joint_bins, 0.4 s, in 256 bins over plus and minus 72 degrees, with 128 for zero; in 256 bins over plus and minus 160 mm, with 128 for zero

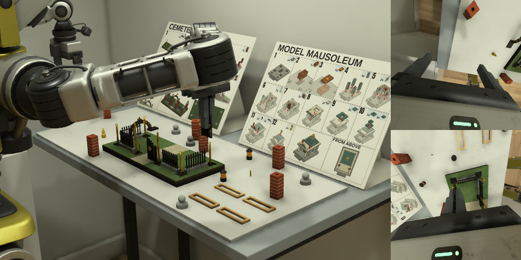R joints 107 42 -102 100 -78 88 -33, 450 -175 136, 0 0 -100, -100 0 0, 3. L joints 115 78 -105 109 98 -97 31, 380 380 151, 0 0 -100, 0 -100 0, 110. Torso joints 397. Base. Camera -445 -1271 618, 58 74 -33, 78 -63 -3

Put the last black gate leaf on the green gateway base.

130 107 131 137 133 124 157 0 128 128 128 128 128 128 128 255 129 128 128 128
